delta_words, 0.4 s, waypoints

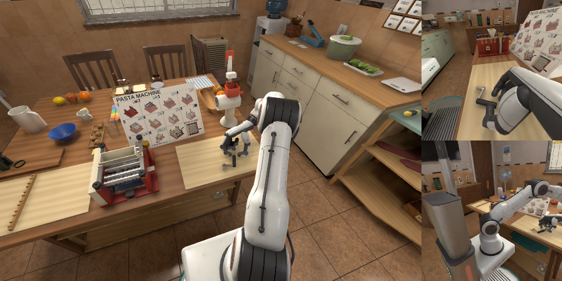R 122 694 556, -5 79 -61, -100 0 8, 13, tips 24 42 155, 24 91 156, 9 62 106, -14 57 93, -30 55 84. Base. Head -18 46. Camera 725, 0 72 70, 100 0 0

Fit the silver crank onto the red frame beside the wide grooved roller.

R left 1 down 11 near 17 tipaway 0 open 1t500500500i500500500m500500500r500500500l500500500 B500500500 E501500
